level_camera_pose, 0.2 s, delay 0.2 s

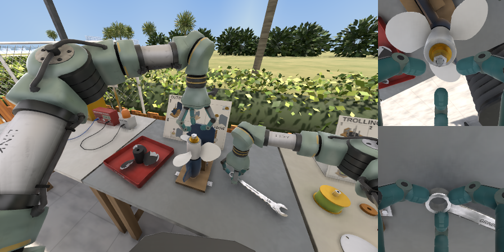R 202 500 375, 0 100 1, 67 1 -74, 26, tips 0 -24 131, 16 9 132, -17 11 132. L 21 244 386, 0 100 0, 93 0 -36, 40, tips 0 28 132, 24 -14 133, -25 -14 132. Base. Camera 535, 0 52 85, 100 0 0
R550625344500600501567501426026t500500500i500500500m500500500 L505561347500600500593500464040t500500500i500500500m500500500 B500500500

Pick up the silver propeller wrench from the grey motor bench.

R551621344501600500567499426011t500519488i477487479m525485477 Lm499500500
